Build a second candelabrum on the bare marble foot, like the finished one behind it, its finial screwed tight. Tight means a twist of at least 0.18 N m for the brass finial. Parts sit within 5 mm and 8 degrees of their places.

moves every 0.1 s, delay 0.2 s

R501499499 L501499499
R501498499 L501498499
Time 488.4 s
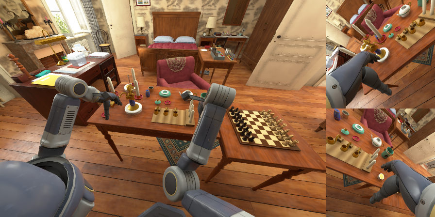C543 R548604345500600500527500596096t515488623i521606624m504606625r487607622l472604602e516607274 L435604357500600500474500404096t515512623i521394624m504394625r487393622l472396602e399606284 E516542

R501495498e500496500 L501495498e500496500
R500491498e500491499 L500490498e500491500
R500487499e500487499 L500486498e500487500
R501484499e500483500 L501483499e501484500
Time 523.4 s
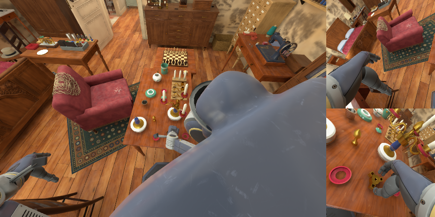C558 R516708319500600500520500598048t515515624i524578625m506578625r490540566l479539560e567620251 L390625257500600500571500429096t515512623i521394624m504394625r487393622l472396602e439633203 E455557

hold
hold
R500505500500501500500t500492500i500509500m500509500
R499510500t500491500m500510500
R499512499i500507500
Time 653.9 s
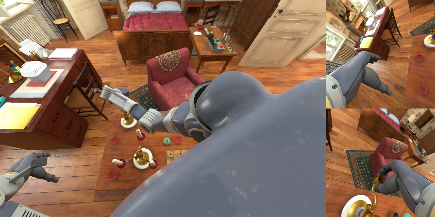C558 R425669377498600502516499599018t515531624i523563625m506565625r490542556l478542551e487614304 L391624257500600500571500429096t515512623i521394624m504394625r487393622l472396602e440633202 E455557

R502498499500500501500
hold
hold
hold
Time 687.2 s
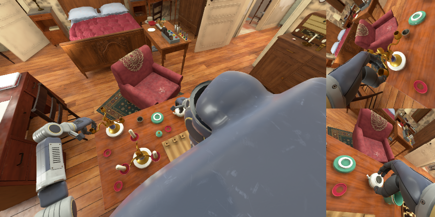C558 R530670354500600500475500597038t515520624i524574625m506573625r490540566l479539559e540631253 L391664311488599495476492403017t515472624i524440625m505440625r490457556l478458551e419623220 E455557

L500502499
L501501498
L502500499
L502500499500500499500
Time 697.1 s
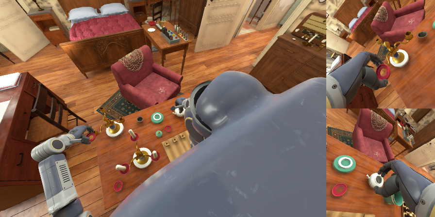C558 R530670354500600500475500597038t515520624i524574625m506573625r490540566l479539559e540631253 L392660302500600500523500403049t515485624i524421625m506421625r490458556l478458551e430630211 E455557

L495512515501496500500
L497513508501497500500
L499511502
L500507499
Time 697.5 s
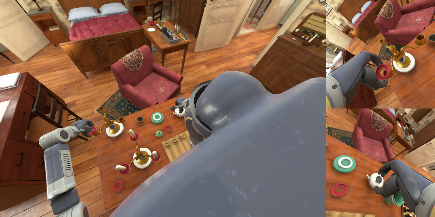C558 R530670354500600500475500597038t515520624i524574625m506573625r490540566l479539559e540631253 L389664310501600500530499404049t515485624i524421625m506421625r490458556l478458551e427628215 E455557

L501503499
hold
hold
hold
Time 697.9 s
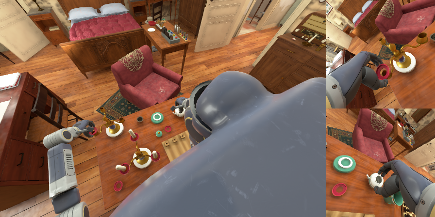C558 R530670354500600500475500597038t515520624i524574625m506573625r490540566l479539559e540631253 L389666310500600500530500405049t515485624i524421625m506421625r490458556l478458551e427628215 E455557

hold
hold
Lt503483498r500499500
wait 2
L500501498
L499503497t500482497m500508499
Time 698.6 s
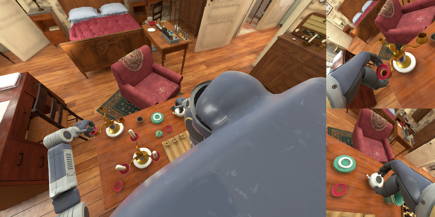C558 R530670354500600500475500597038t515520624i524574625m506573625r490540566l479539559e540631253 L389666310500600500530500405049t516485624i524421625m506422625r490457556l478458551e427628215 E455557

L499504497
L500504498
L501504499
L501504499
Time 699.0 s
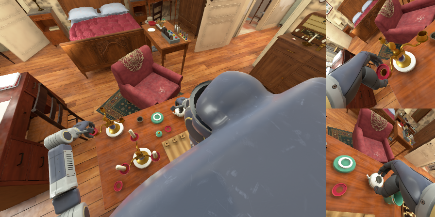C558 R530670354500600500475500597038t515520624i524574625m506573625r490540566l479539559e540631253 L389668309500600500530500405049t515485624i524421625m506421625r490457556l478458551e428628215 E455557

L501504499
L500504499
L500505499
L501504499
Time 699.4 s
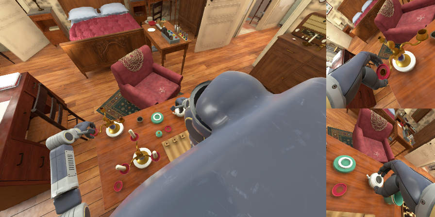C558 R530670354500600500475500597038t515520624i524574625m506573625r490540566l479539559e540631253 L389670309500600500530500405049t515485624i524421625m506421625r490457556l478458551e428629215 E455557

L501504499
L501504499
L501504499
L500504499
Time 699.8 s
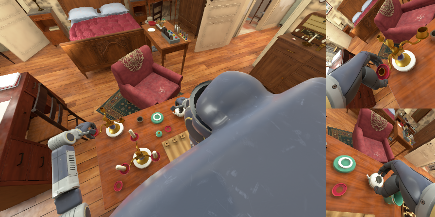C558 R530670354500600500475500597038t515520624i524574625m506573625r490540566l479539559e540631253 L389673309500600500530500405049t515485624i524421625m506421625r490457556l478458551e429629214 E455557

L500504499
L500504499
L501504499
hold
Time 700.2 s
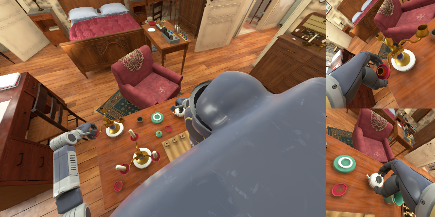C558 R530670354500600500475500597038t515520624i524574625m506573625r490540566l479539559e540631253 L389675309500600500530500405049t515485624i524421625m506421625r490457556l478458551e429629214 E455557

hold
hold
L500500499t501489499i500505500m500505499
L501499499t500498500i500501500m500501500
Lt500501500i500499500m500499500
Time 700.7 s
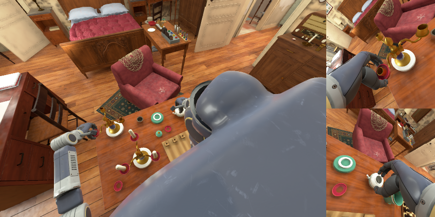C558 R530670354500600500475500597038t515520624i524574625m506573625r490540566l479539559e540631253 L389675310500600500530500405049t515485624i524421625m506421625r490457556l478458551e429629215 E455557

Lt500502500i500498500m500497500
Lt500503500i500496500m500496500
Lt500506500i500494500m500494500r500501501l500501501
L500499499t500506500m500495500r500500503l500500503
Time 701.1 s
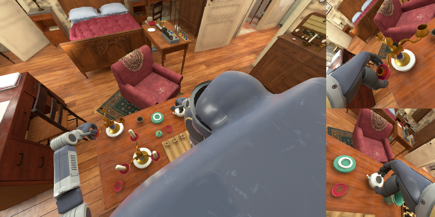C558 R530670354500600500475500597038t515520624i524574625m506573625r490540566l479539559e540631253 L389675309500600500530500405054t515488625i524418625m506418625r490457556l478458551e429629214 E455557

Lt500504500r500501504l500501504
L500498499t500503500i500497500m500496500r500503505l501502506
L500491499t500504500i500496500m500496500r500503504l501502504
L500483499r500502504l500500502
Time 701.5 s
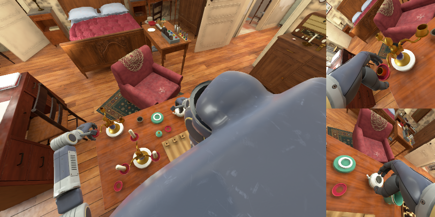C558 R530670354500600500475500597038t515520624i524574625m506573625r490540566l479539559e540631253 L389675309500600500530500405066t515494625i524413625m506413625r490459561l478459556e429629214 E455557

L501474497500501500500r500500502l500500502
L503469494500503500500r500500502
L507470488500504500500
L511476481500504500500r500499501l501501501
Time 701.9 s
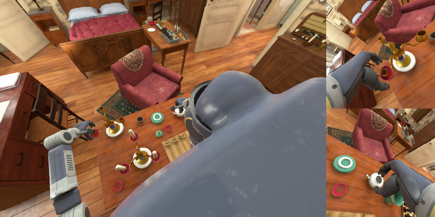C558 R530670354500600500475500597038t515520624i524574625m506573625r490540566l479539559e540631253 L389664308500600500528500404072t515497625i524410625m506410625r490461564l478460559e428628214 E455557

L515487472500505500500r500499501
L519497465500506500500
L522508460500506500500
L524516457500506500500
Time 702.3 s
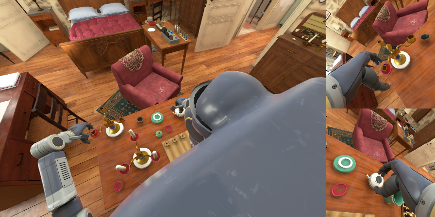C558 R530670354500600500475500597038t515520624i524574625m506573625r490540566l479539559e540631253 L396658297500600500520500402072t515497625i524410625m506410625r490460566l479461560e435632208 E455557

L524522457499507500500
L523525459499507499500t500497500i500503500m500503500
L522527460500507499500i500502500m500502500l500500499
L521528461500507500500t501491500i500505500m500505499r500500498l500500498
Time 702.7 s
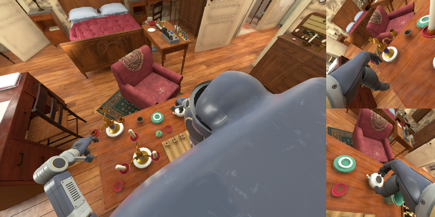C558 R530670354500600500475500597038t515520624i524574625m506573625r490540566l479539559e540631254 L406667279500600500511500401071t515497625i524411625m506410625r490460566l479461560e457635199 E455557

L521530461499507500500t500499500i500501500m500501500r500500501l500500499
L521531461499507500500t500493500i500504500m500504500r500500499
L521532462500507500500t500502500i500499500m500499501r500500501l500500501e536489503
L520533463500507500500m500499500
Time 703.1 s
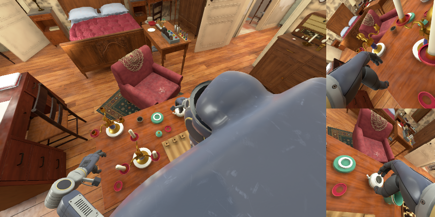C558 R530670354500600500475500597038t515520624i524574625m506573625r490540566l479539559e540631254 L415680261500600500500500400062t515491625i524414625m506414625r490460566l479461559e478632197 E455557

L519534464499507500500
L518534466499507501500
L516533470500507501500
L514530476500506500500
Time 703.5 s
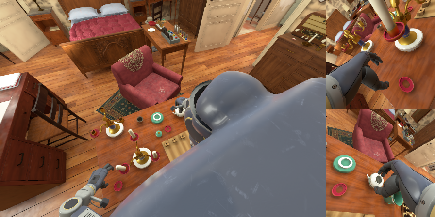C558 R530670354500600500475500597038t515520624i524574625m506573625r490540566l479539559e540631254 L424695246500600500490500400064t515493625i524413625m506413625r490460566l478461559e488628198 E455557

L509526482499504500500
L506522488499503500500
L503517494500502500500
L501513497
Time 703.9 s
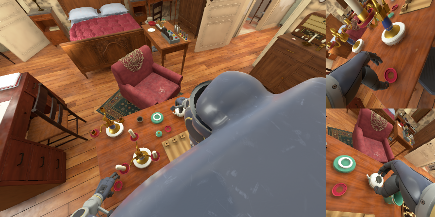C558 R530670354500600500475500597038t515520624i524574625m506573625r490540566l479539559e540631254 L428707238500600500483500401064t515493625i524413625m506413625r490460566l478461559e489627198 E455557

L500507498
hold
hold
hold
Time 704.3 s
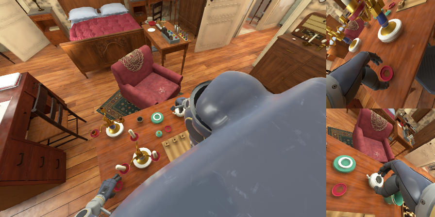C558 R530670354500600500475500597038t515520624i524574625m506573625r490540566l479539559e540631254 L429711237500600500482500402064t515493625i524413625m506413625r490460566l478461559e487628198 E455557

hold
L501505500t500504500i500496500m500497500
L501510500
L500511499500501500500m500497500
L500510499t500496500i500505500m500505500
L500508499t500496500i500505500m500505500
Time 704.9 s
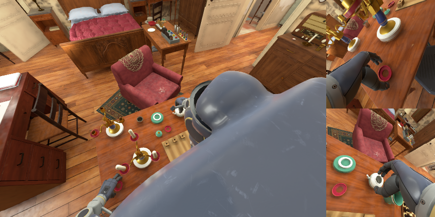C558 R530670354500600500475500597038t515520624i524574625m506573625r490540566l479539559e540631254 L429715237500600500482500402071t515496625i524410625m506410625r490460566l478461559e486628198 E455557

L500505499t500496500i500505500m500505500
L500502499t500501500i499500500m500501500
Lt500496500i500502500m500502500
Lt500498500m500501500
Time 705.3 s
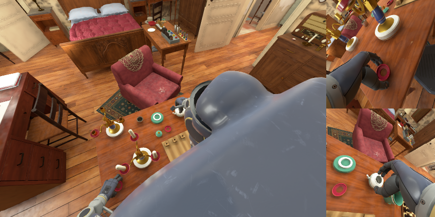C558 R530670354500600500475500597038t515520624i524574625m506573625r490540566l479539559e540631254 L429717237500600500482500402062t515492625i523415625m506416625r490460566l478461559e485629198 E455557

Lt500496500i500505500m500505500
L500500500t500496500i500505500m500505500
Li500505500m500505500
Lt500496500i500505500m500505500
Lt500501500i500505500m500501500
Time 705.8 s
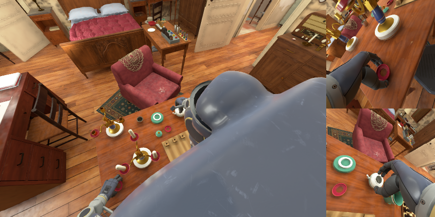C558 R530670354500600500475500597038t515520624i524574625m506573625r490540566l479539559e540631254 L429717237500600500482500402052t515488625i524421625m506421625r490460566l478461559e485629198 E455557

Lt500497500i500501500m500501500
Lt500489499i500503500m500504499r500500498l501499498
Lt501481498i499506499m500507498r500500497
Li499508499m500508498r500500497l501499497
Lt501482497i499511498m500510498r500500497
Lr500500497l500500498
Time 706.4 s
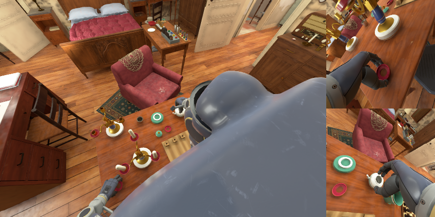C558 R530670354500600500475500597038t515520624i524574625m506573625r490540566l479539559e540631254 L429717237500600500482500402049t515486625i524422626m506422625r490460563l479460557e485629198 E455557

Lr500500497l500500498
Lt501481497i499509499r500500497l500500498
L500496499
L500490499r500499497l500499498e505498503
